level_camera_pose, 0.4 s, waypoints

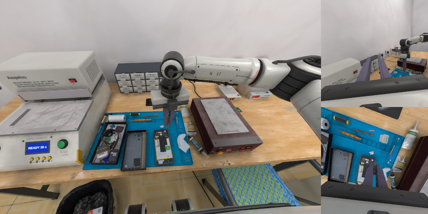R 33 391 288, 0 100 0, 98 0 21, 9. L -370 128 195, 62 -1 79, 79 0 -62, 24. Base. Head -5 46. Camera 483, 0 72 70, 100 0 0
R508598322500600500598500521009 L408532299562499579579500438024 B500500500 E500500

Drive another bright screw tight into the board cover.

R508598322500600500573500432000
